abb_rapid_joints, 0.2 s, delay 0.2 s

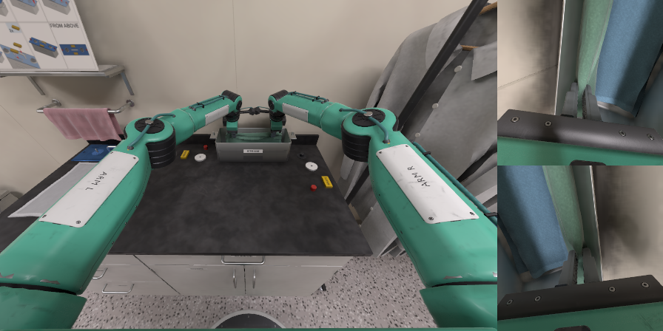R joints 97 6 -115 36 102 -63 -59, 887 -128 96, 37 -1 -93, 93 0 37, 10. L joints 93 0 -105 29 93 -67 -59, 885 72 94, 36 1 -93, -93 1 -36, 8. Torso joints 589. Base. Head 0 41. Camera 142 0 537, 75 0 -66, 0 -100 0
T_ROB_R: MoveAbsJ [96.8,6.1,-114.6,35.9,102.1,-62.9,-59.5], vmax, fine, tool0;
T_ROB_R: g_MoveTo 9.9;
T_ROB_L: MoveAbsJ [93.3,-0.3,-105.1,29.1,93.4,-67.4,-59.4], vmax, fine, tool0;
T_ROB_L: g_MoveTo 8.1;
Set_torso [588.8];
Set_base [0.0,0.0,0.0];
Set_head [-0.1,41.2];

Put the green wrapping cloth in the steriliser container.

T_ROB_R: MoveAbsJ [95.3,5.1,-113.2,33.1,103.6,-66.9,-62.1], vmax, fine, tool0;
T_ROB_R: g_MoveTo 5.3;
T_ROB_L: MoveAbsJ [91.9,-2.0,-103.7,25.0,94.9,-71.1,-62.6], vmax, fine, tool0;
T_ROB_L: g_MoveTo 4.3;
Set_base [0.0,-0.1,0.0];
